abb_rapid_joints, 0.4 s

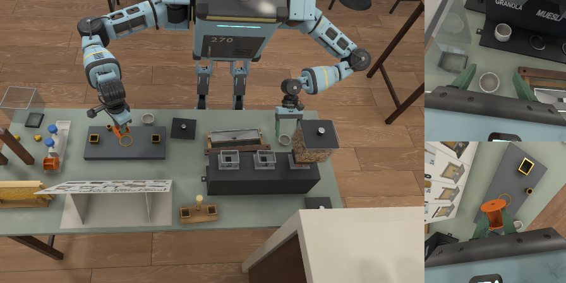R joints 99 70 -73 96 82 -93 74, 495 -458 198, 4 -5 -100, -75 -66 0, 26. L joints 75 61 -88 134 7 -74 86, 449 247 83, 71 2 -70, 0 -100 -3, 80. Torso joints 431. Base. Camera 1147 -214 1210, -50 9 -86, 4 100 8
T_ROB_R: MoveAbsJ [99.5,69.6,-73.1,96.2,81.9,-92.8,74.4], vmax, fine, tool0;
T_ROB_R: g_MoveTo 26.5;
T_ROB_L: MoveAbsJ [75.1,60.9,-88.4,133.9,7.3,-74.2,85.9], vmax, fine, tool0;
T_ROB_L: g_MoveTo 80.5;
Set_torso [430.9];
Set_base [0.0,0.0,0.0];

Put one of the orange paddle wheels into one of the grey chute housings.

T_ROB_R: MoveAbsJ [103.8,58.9,-73.6,99.5,80.9,-97.3,76.6], vmax, fine, tool0;
T_ROB_R: g_MoveTo 0.0;
T_ROB_L: MoveAbsJ [72.0,63.1,-89.6,133.5,1.9,-71.6,87.9], vmax, fine, tool0;
Set_torso [431.7];
